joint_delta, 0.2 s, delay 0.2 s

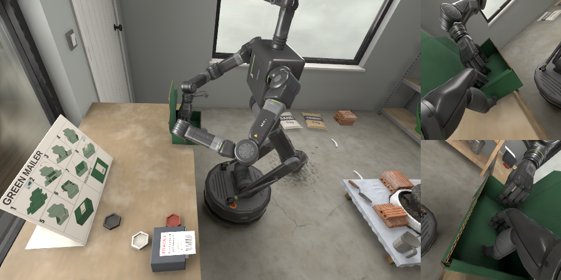R joints 44 29 -63 97 65 -60 -26, 409 -13 817, 1 0 -100, 20 98 1, 52, tips 15 13 124, 21 80 125, 4 80 125, -12 81 121, -27 83 109. L joints 39 40 -48 89 92 -70 -66, 422 135 833, 0 -14 -99, 6 99 -14, 11, tips 16 -36 123, 21 -62 125, 4 -63 125, -13 -64 120, -27 -80 109. Torso joints 333. Base. Camera 449 1030 1624, -13 -74 -66, -99 10 9

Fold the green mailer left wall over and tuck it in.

R490503499493502511489503t501499500i500502500m499501500r500500500l500500500 L503499496501491501509490t503470485i499520493m500510497r500503500l500503500 B500500500
